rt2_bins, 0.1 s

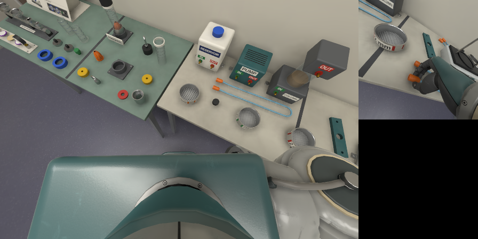R 32 -632 18, 10 8 -99, 79 -62 3, 13, tips 15 32 125, 25 60 126, 6 60 125, -9 40 59, -21 40 53. Base. Camera 100 -7 640, 31 0 -95, -2 -100 0

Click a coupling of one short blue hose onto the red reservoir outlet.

0 128 128 128 128 128 128 254 128 129 128 128 128 128 128 127 127 128 128 128 128 128 128 128 128 128
